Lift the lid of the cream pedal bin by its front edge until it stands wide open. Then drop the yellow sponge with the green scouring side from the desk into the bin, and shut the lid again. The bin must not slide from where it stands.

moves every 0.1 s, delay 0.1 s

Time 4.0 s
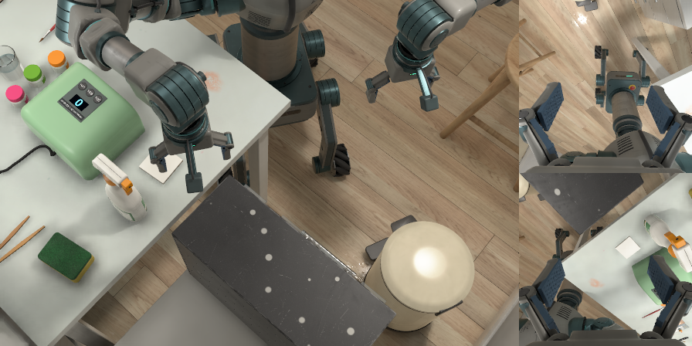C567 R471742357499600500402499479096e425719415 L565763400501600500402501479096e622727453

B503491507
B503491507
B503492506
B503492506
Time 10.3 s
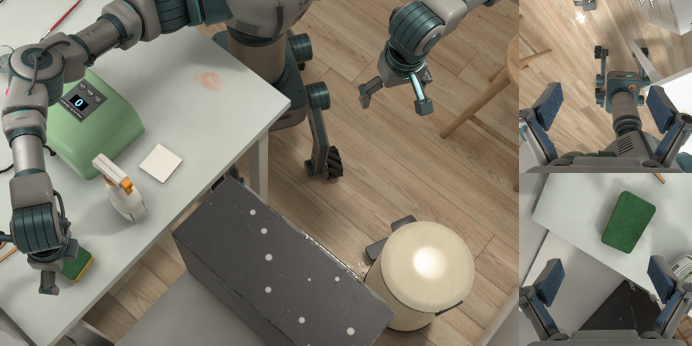C567 R404787325484599502515500599096e396746402 L561764398501600500403501474096e617727454

R492514510500518501500
R493513509501517501500
R494512509501516501500
R496509507500512501500
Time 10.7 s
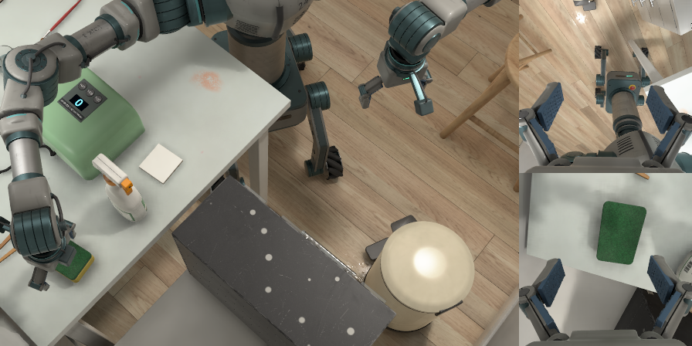C567 R401793328484598507538500592096e394748403 L561763398501600500403501474096e617727454

R497505505500508501500e500509496
hold
hold
hold
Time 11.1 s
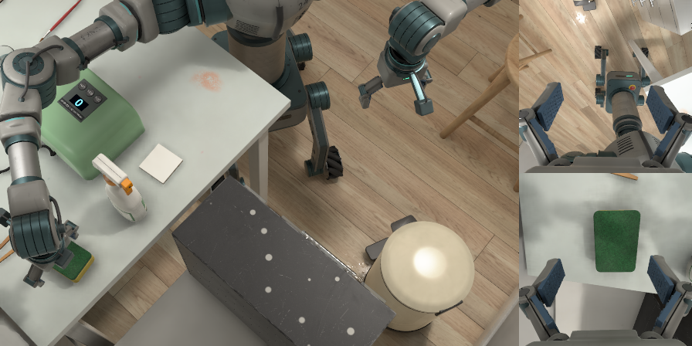C567 R399796330483598509550500586096e392751404 L561764398501600500403501474096e617727454

hold
R501498502
hold
R503502505500501500500
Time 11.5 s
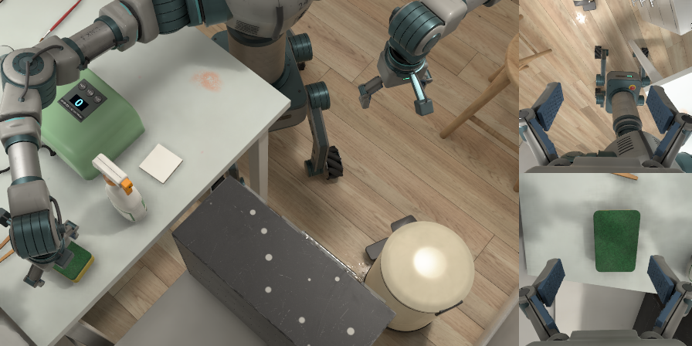C567 R399796330483598509550500587096e392751404 L562764398501600500403501474096e617727454

R506509510500502500500
R506516512500502500500
R503519510
R500519507
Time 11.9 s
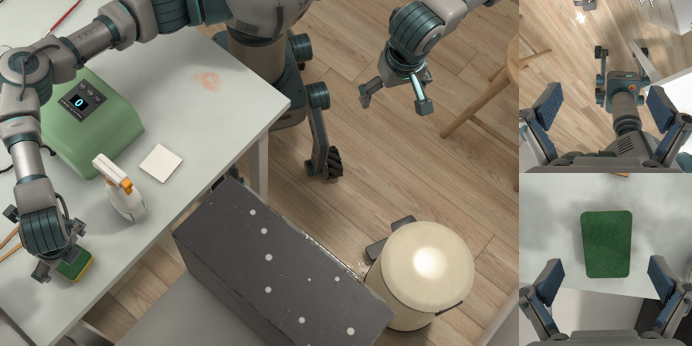C567 R401803334483598510552500585096e388754406 L562763398501600500403501474096e617727454

R498518505
R498515503
R498512503
R499507502
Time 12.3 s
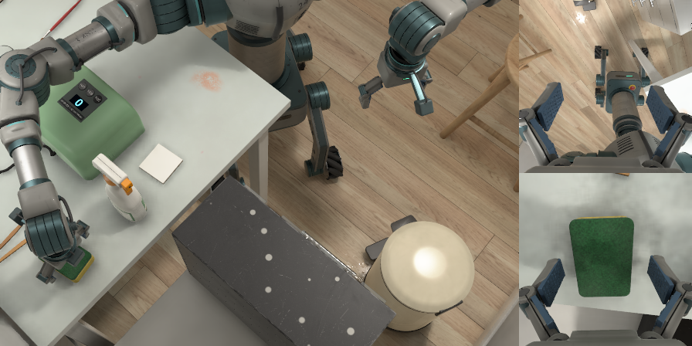C567 R400810335484598510552500585096e387756407 L561764398501600500403501474096e617727454

R500502502
hold
hold
R500497501500500500460
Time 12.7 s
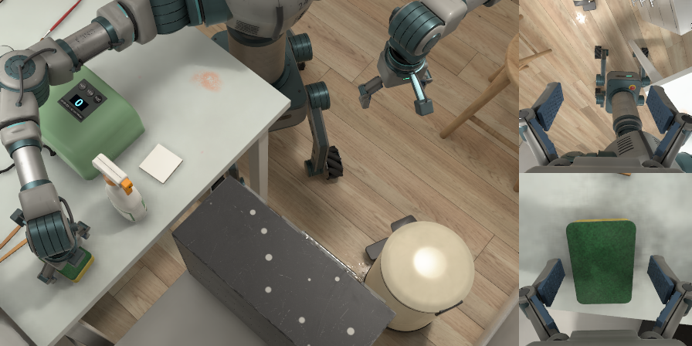C567 R400812335484598510552500585096e386757407 L561763398501600500403501474096e617727454

R500498501500500500460
R501498501500500500460
R501498502500500500460
R501498502500500500478
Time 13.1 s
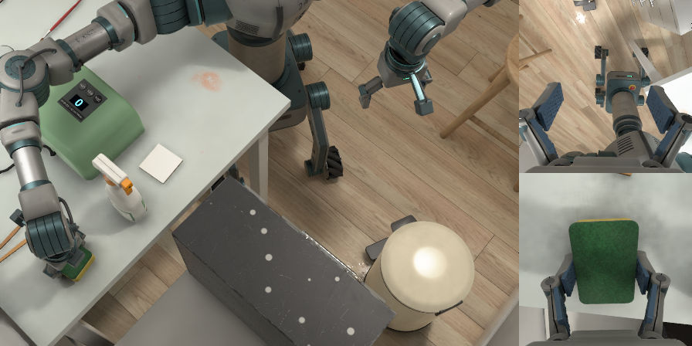C567 R400812335484598510552500585057e386757407 L561764398501600500403501474096e617727454

hold
R500500501
hold
R500499501500500500496
hold
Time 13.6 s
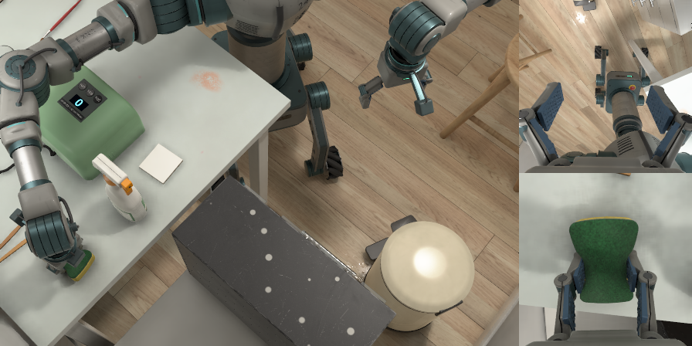C567 R400811335484598510552500585045e386757407 L562764398501600500403501474096e617727453

hold
R502489501 L499504501500497501500
R505476499 L496510502501494502500
R509461495500497501500 L494517502501490504500
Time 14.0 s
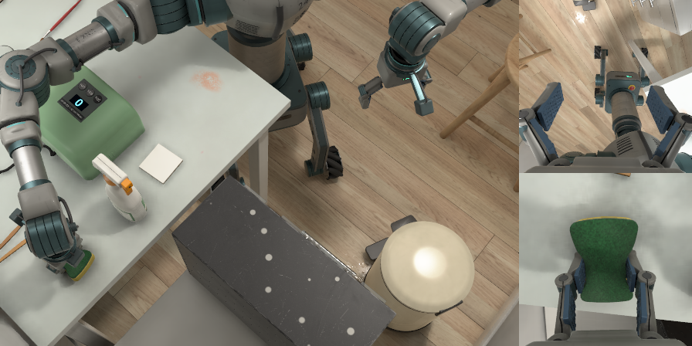C567 R400810335484598510552500585044e386757407 L561764398500600500404500473096e617728453

R512453493500494501500e521479488 L493522502501487506500
R515454490501489502500 L493525502501485506500
R517458487502485504500 L492525502501485506500e506509498
R518464486501484504500 L491525501500486506500e505507499
